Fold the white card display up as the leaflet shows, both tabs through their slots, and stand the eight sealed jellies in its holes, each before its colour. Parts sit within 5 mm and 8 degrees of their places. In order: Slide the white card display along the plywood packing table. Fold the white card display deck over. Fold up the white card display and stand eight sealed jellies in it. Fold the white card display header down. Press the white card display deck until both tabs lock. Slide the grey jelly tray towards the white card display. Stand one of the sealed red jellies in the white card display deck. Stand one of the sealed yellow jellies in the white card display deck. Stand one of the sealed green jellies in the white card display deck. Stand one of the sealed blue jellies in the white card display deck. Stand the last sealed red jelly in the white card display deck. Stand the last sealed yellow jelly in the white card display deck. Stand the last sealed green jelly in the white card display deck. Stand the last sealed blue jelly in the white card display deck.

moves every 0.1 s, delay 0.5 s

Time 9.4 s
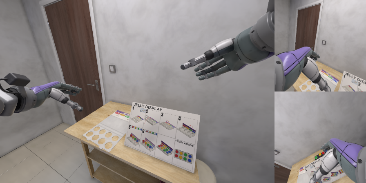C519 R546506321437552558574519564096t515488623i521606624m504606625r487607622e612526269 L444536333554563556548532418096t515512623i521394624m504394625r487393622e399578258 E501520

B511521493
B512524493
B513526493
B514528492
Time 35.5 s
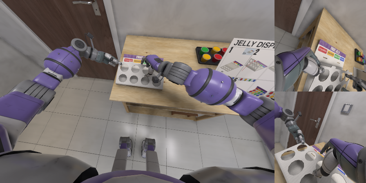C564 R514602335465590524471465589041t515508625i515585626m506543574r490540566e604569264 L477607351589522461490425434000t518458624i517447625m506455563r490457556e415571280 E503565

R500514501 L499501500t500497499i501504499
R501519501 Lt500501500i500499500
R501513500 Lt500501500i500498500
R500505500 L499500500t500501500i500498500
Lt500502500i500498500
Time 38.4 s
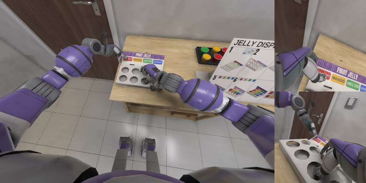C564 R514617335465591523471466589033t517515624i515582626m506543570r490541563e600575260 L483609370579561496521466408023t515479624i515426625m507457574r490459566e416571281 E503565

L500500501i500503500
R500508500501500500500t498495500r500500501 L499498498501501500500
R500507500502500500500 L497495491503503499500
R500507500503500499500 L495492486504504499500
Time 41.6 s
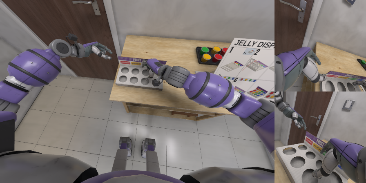C564 R518604334468592522474469592044t515506624i515587626m506543574r490540566e606568262 L460594355582557497508484402022t515479624i515427625m507457574r490459566e394561262 E503565

R551498505493514489500 L467493484502490502500
R546500516493515489500 L483496491
R543502526493515489500 L495499498500499500500
R539502531493515488500
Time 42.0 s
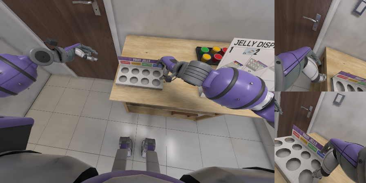C564 R541600331485597518488480597045t515505624i515588626m506543574r490540566e615558257 L442590348579560514526489404022t515479624i515427625m507457574r490459566e383547249 E503565

R538502533493515488500t500495500i500505500e487499525 L501501500
R538502534493515488500t500490500i500511500e485498528
R538503535494515488500t500485499i500512500
R537504534494515489500t500487498i500512498
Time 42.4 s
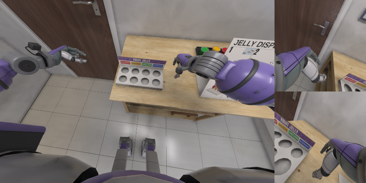C564 R561600336502599510507490599045t515505624i515588626m506543574r490540566e617554258 L433588344576561522534492406022t515479624i515427625m507457574r490459566e379533245 E503565

R538503535494515489500
R538503534494515488500
R538503534494515488500
R537504533494515488500
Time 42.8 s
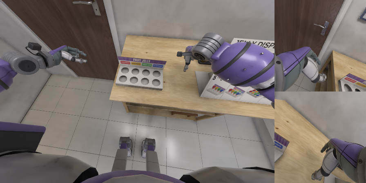C564 R578601349520598497527497596060t515496624i515598626m506543574r490540566e611553268 L434588344576561522534492406022t515479624i515427625m507457574r490459566e379533245 E503565

R534507529495512489500
R526513516497507493500
R517515505
R509510501
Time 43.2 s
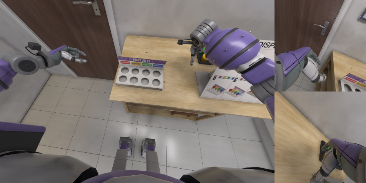C564 R595602363532593482547501588071t515488623i515605624m506543574r490540566e600553281 L434588344576561522534492406022t515479624i515427625m507457574r490459566e379533245 E503565

hold
R499500501501499500500
hold
hold
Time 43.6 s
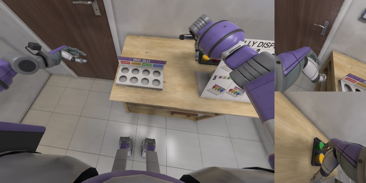C564 R606606369538588472558501581071t515488623i515605624m506543574r490540566e590552290 L434588344576561522534492406022t515479624i515427625m507457574r490459566e379533245 E503565

hold
hold
hold
hold
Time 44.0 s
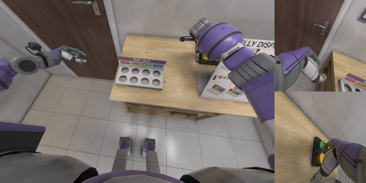C564 R607607370538588473557500582071t515488623i515605624m506543574r490540566e590552289 L434588344576561522534492406022t515479624i515427625m507457574r490459566e379533245 E503565

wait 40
R504512500
R508524499
R508526499
R506521499
R504516499
R501513499
R498507500
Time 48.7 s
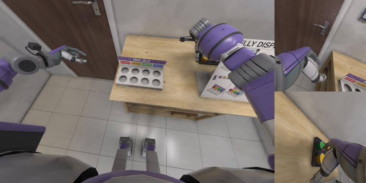C564 R608610370538588473557500582071t515488623i515605624m506543574r490540566e589554289 L434588344576561522534492406022t515479624i515427625m507457574r490459566e379533245 E503565

R496502500
R494500501
R494500501i501500500e498497502
R495500501
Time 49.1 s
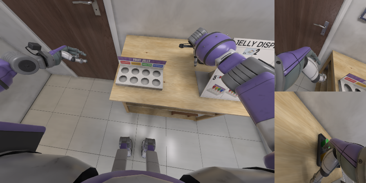C564 R610618369538588473557500582071t515488623i515605624m506543574r490540566e586556290 L434588344576561522534492406022t515479624i515427625m507457574r490459566e379533245 E503565

hold
hold
Ri502499500
hold
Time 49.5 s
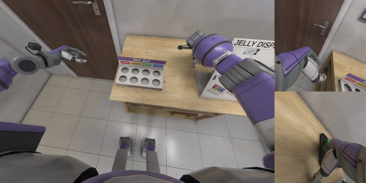C564 R608620370538588473557500582072t515488623i514606623m506543574r490540566e585556290 L434588344576561522534492406022t515479624i515427625m507457574r490459566e379533245 E503565

hold
hold
hold
Ri502498501
R500500500i502496502
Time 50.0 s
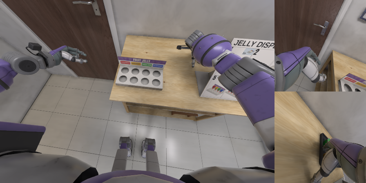C564 R608620370538588473558500582072t515488623i515606623m506543574r490540566e585556290 L434589344576561522534492406022t515479624i515427625m507457574r490459566e379533245 E503565

Ri502494502
Ri501492502
Ri501492502
Ri501493502
Ri501493502
Ri501493502
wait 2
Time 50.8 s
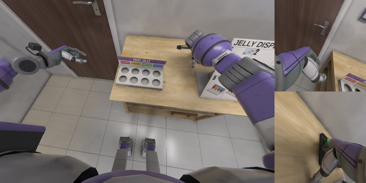C564 R608620370538589473557500582069t515488623i516601625m506543574r490540566e585556290 L434589344576561522534492406022t515479624i515427625m507457574r490459566e379533245 E503565

Ri500495501
hold
Ri500496501
hold
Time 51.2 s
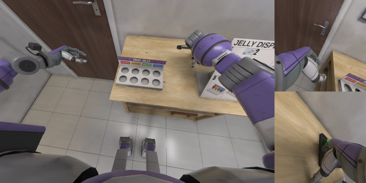C564 R608619370538589474557500582067t515488623i516596626m506543574r490540566e585556290 L434589344576561522534492406022t515479624i515427625m507457574r490459566e379533245 E503565

Ri501497500
Ri501498500
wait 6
Ri501498501
hold
hold
hold
hold
hold
Ri501498500
Ri502499500
hold
hold
hold
hold
Ri500498501
hold
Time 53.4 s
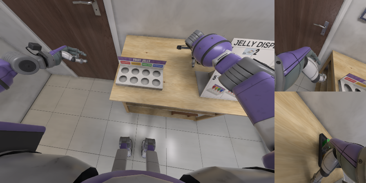C564 R608620370538589474557500582067t515488623i516596626m506543574r490540566e585556290 L434589344576561522534492406022t515479624i515427625m507457574r490459566e379533245 E503565

hold
R494501500
R487501500
R479502501i501498500
R474501502i502499500
R469501501500499502500
R465501501501498503500
R464501501502497503500
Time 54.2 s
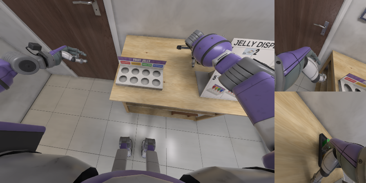C564 R606620370538588473557500582068t515488623i515597626m506543574r490540566e585556290 L434589344576561522534492406022t515479624i515427625m507457574r490459566e379533245 E503565

R464500501502497503500
R464500501501498504500i502497501
R464500502501498504500e490500504
R463500502501498504500
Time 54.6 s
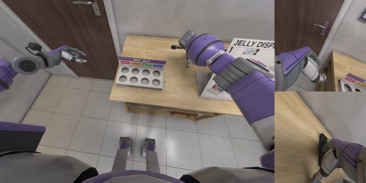C564 R596620370537589474557500582068t515488623i515598625m506543574r490540566e582558291 L434589344576561522534492406022t515479624i515427625m507457574r490459566e379533245 E503565

R464500501501498503500i501497501
R463500501502497503500
R465501501502497503500
R465501501501498504500
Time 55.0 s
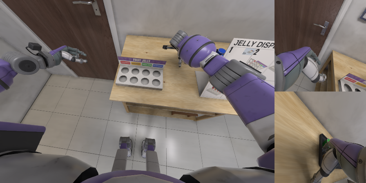C564 R581620371534592478555500584068t515488623i516598626m506543574r490540566e578559292 L434589344576561522534492406022t515479624i515427625m507457574r490459566e379533245 E503565

R465500501501498504500
R465500501502498503500i501499500
R465501501502498503500
R465501501502498503500i501500500e483499504
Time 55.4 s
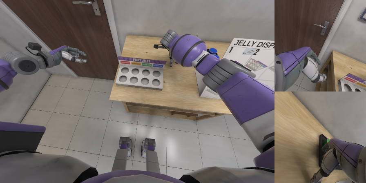C564 R566620371531593482552500586067t515488623i516596626m506543574r490540566e573560293 L434588344576561522534492406022t515479624i515427625m507457574r490459566e379533245 E503565

R466500501501497503500
R464500501501497504500
R465500501501498504500
R470500500502498503500i502498501
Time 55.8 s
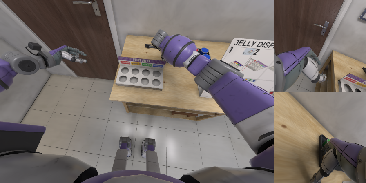C564 R551620372527595485550500587067t515488623i515596626m506543574r490540566e566561294 L434589344576561522534492406022t515479624i515427625m507457574r490459566e379533245 E503565

R478500500
R485501500501499501500
R490499501i501499500
R495490500500499501500
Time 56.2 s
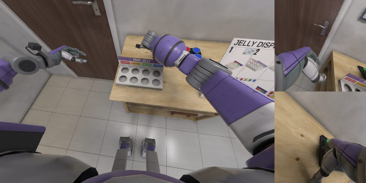C564 R537620372522597488547500588068t515488623i515597626m506543574r490540566e558561296 L434588344576561522534492406022t515479624i515427625m507457574r490459566e379533245 E503565

R498479500t500509502i499495501
R502469501t501515502i499494500
R504465502501501501500t500517501i498491499e512487506
R514473503504505505500t500512500e522492502
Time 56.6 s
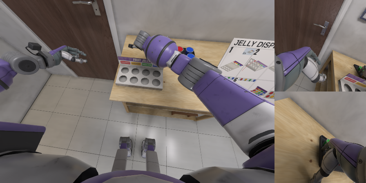C564 R528620373520597490546500589067t515488623i516597626m506543574r490540566e553561296 L434588344576561522534492406022t515479624i515427625m507457574r490459566e379533245 E503565

R523486503507508508500t500508501i500496500m500500499r500500499
R520496502506506506500t500502500i500501500m500501500r500501500
Ri500501500m500501500
Ri500500499m500500501r500500501
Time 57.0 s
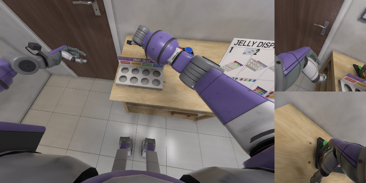C564 R528610373520598490545500589054t515498625i516591627m506543574r490540566e557558297 L434588344576561522534492406022t515479624i515427625m507457574r490459566e379533245 E503565

hold
hold
R501500500 L500500500
hold
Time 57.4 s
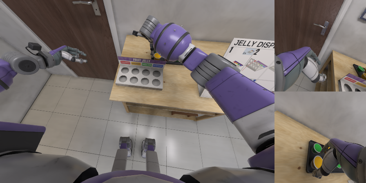C564 R534604374511599497552497585042t515508625i515587626m506544574r490540566e565558296 L433588344576561522534492406022t515479624i515427625m507457574r490459566e379533245 E503565

R501500501
hold
hold
hold
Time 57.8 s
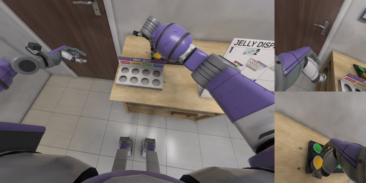C564 R534605374511599497552497585043t515507624i515586625m506544575r490540566e565558296 L434588344576561522534492406022t515479624i515427625m507457574r490459566e379533245 E503565

R516499502504504505500
R533497504508508509500
R544496505510510512500
R542496506511510512500
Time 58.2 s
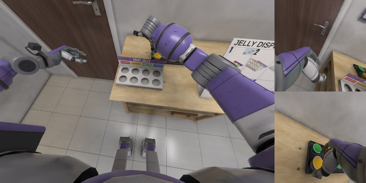C564 R534604374511599497552497585043t515507624i515586625m506544575r490540566e565558296 L433588344576561522534492406022t515479624i515427625m507457574r490459566e379533245 E503565

R541497506511510512500e533505483
R539497506511510512500e530503483
R542496506511510512500
R541497506510510512500
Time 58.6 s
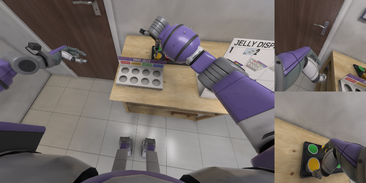C564 R544603376501600505560495580043t515507624i515586625m506544575r490540566e575561292 L433588344576561522534492406022t515479624i515427625m507457574r490459566e379533245 E503565

R541497506510510512500
R540497506511510512500
R540497505511510511500
R537498505510510510500e516501486
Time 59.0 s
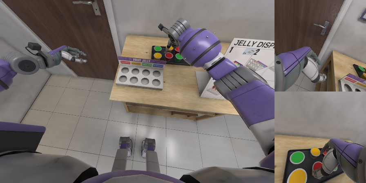C564 R561602379486597522571495570043t515507624i515586625m506544575r490540566e587563285 L433589344576561522534492406022t515479624i515427625m507457574r490459566e379533245 E503565

R524499503507506507500e510499491
R509499501e504500496
hold
hold
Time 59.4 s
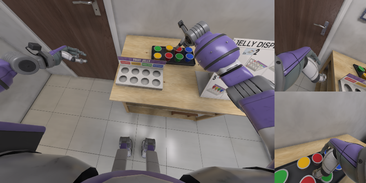C564 R577600382474589538581498558043t515507624i515586625m506544575r490540566e595564278 L433589344576561522534492406022t515479624i515427625m507457574r490459566e379533245 E503565

hold
hold
R499501500
hold
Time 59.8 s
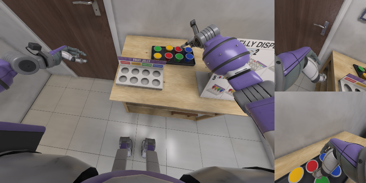C564 R583600383471584545584500554043t515507624i515586625m506544575r490540566e598564275 L433589344576561522534492406022t515479624i515427625m507457574r490459566e379533245 E503565

hold
hold
R494513509
R489525517
R488527516
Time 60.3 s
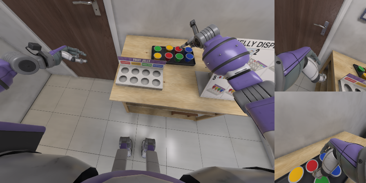C564 R583600383471584545584500554043t515507624i515586625m506544575r490540566e598564275 L433589344576561522534492406022t515479624i515427625m507457574r490459566e379533245 E503565

R493522511
R496518507
R498514504
R499508501
R499504500
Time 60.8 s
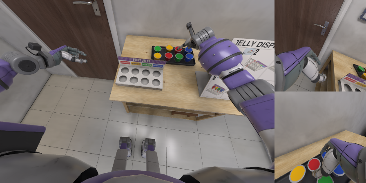C564 R580606387471585545584500554043t515507624i515586625m506544575r490540566e591566279 L433589344576561522534492406022t515479624i515427625m507457574r490459566e379533245 E503565

hold
R500500500t500503500i500496500
Rt500508500i500490500
Rt500512500i500487500
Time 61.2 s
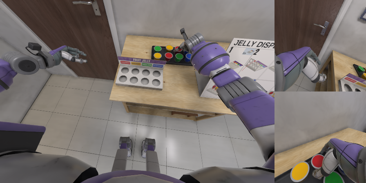C564 R579613390471585545584500554043t515507624i515586625m506544575r490540566e588568281 L433589344576561522534492406022t515479624i515427625m507457574r490459566e379533245 E503565

Rt500511500i500488500
Rt500498500i500500501
Rt501502500i501496500m500500499r500500499
Rt500507499i501492499m500500497r500500497
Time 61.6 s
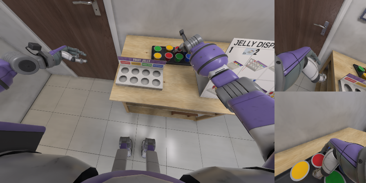C564 R579614390471584545584500554040t515508624i515584625m506544575r490540566e588568281 L433589344576561522534492406022t515479624i515427625m507457574r490459566e379533245 E503565

Rt500511499i501489498
Rm500500497r500500497
Rt501513498i501487498m500500497r500500497
Ri501488498m500500497r500500497
Rm500500497r500500497
Rm500500497r500501497
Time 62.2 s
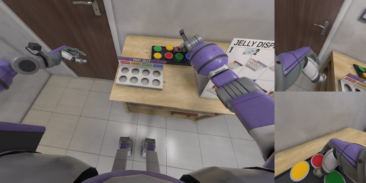C564 R579614390471585545584500554030t515514624i515575625m506544572r490540564e588568281 L433589344576561522534492406022t515479624i515427625m507457574r490459566e379533245 E503565

R500497500
R500481500m500500497r500501497
R500466498e512489501
R495466488m500500497r500501498e517492494
R489476474e519500485
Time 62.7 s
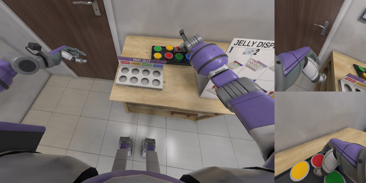C564 R579614390471585545584500554030t515515624i515575625m506544568r490540560e588568281 L433589344576561522534492406022t515479624i515427625m507457574r490459566e379533245 E503565

R483490459499500500500e520509475
R480496450m500501499r500501499e521511470
R478501446e519511469
R477501445e516509470
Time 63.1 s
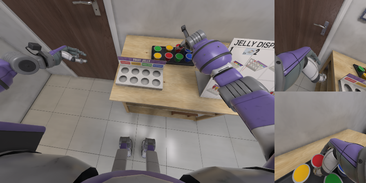C564 R579605389471584545584500554030t515515624i515575625m506544565r490541557e592565280 L433589344576561522534492406022t515479624i515427625m507457574r490459566e379533245 E503565

R477501445e513508472
R477501445e511507473
R477501447e508507477
R475501450e503508481
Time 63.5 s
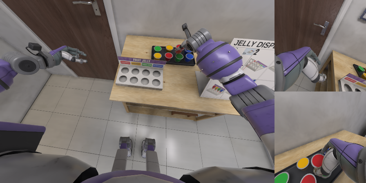C564 R571600372472585545584499554030t515515624i515575625m506544563r490543556e600569268 L433589344576561522534492406022t515479624i515427625m507457574r490459566e379533245 E503565

R468502460e493513491
R461501472e480517503
R452502487e467521516
R447501499e457520524
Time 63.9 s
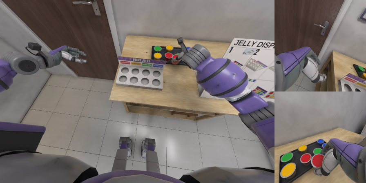C564 R562600349472584545584499554030t515515624i515575625m506545563r490543555e605572257 L434589344576561522534492406022t515479624i515427625m507457574r490459566e379533245 E503565

R443501506e451517528
R442500508e448513528
R440500509e446510527
R441500509e446505524
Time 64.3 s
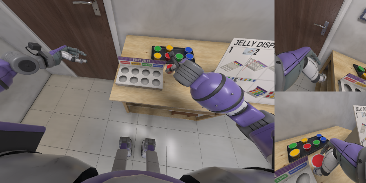C564 R548600334472585545584500554030t515515624i515575625m506545563r490543555e598578257 L433588344576561522534492406022t515479624i515427625m507457574r490459566e379533245 E503565

R442500509e447501520
R443500508e447498517
R442500508e447495514
R445501509e450491512
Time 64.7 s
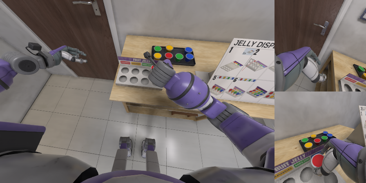C564 R524601337472585545584500554030t515515624i515575625m506545563r490543555e577584269 L433589344576562522534492406022t515479624i515427625m507457574r490459566e379533245 E503565

R459507510e465489511
R476513510e483490510
R490510507e494494507
R498504503500500501500
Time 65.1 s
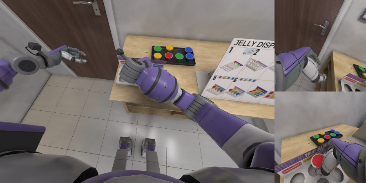C564 R500601340472585545584500553030t515515624i515575625m506545563r490543555e554584276 L433589344576561522534492406022t515479624i515427625m507457574r490459566e379533245 E503565

hold
hold
R501507500e503498502
R502514500e506497504
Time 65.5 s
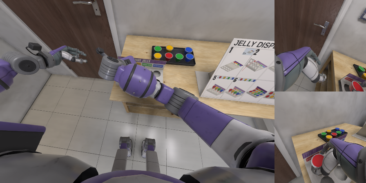C564 R485604345472585545584500554030t515515624i515575625m506545563r490543555e544580280 L433589344576561522534492406022t515479624i515427625m507457574r490459566e379533245 E503565

R502517501e505499502
R502516501e502502499
R501513500e500503497
R500511499t500509499i501491498e500502497
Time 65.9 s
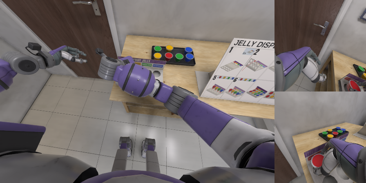C564 R485605345471585545584500554030t515515624i515575625m506545563r490543555e544580281 L433589344576561522534492406022t515479624i515427625m507457574r490459566e379533245 E503565

R500506500t500503500i500497500
Rt500499500i500501500
R500500500t500499500i500501500
Rt500498500i500501500
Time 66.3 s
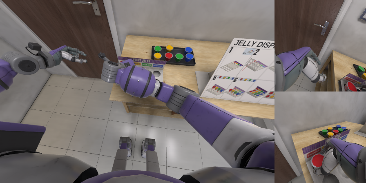C564 R485611345471585545585500553030t515515624i515575625m506545563r490543555e546580281 L433589344576561522534492406022t515479624i515427625m507457574r490459566e379533245 E503565

Rt500497500i500502500
Rt500494500i500506500m500500502r500499502
Rm500499506r500499505
Rt500498500r500497506
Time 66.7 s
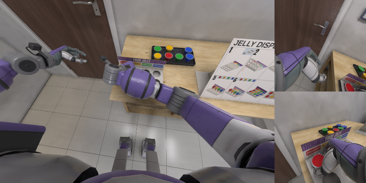C564 R485614345471585545584500554032t515514624i514577625m506545563r490543555e546580280 L433589344576561522534492406022t515479624i515427625m507457574r490459566e379533245 E503565

Rt500501500i501501500m500500506r500498507
Rt500502500m500500506r500499505
R500499500r500500504
R500498500t500498500i500503500
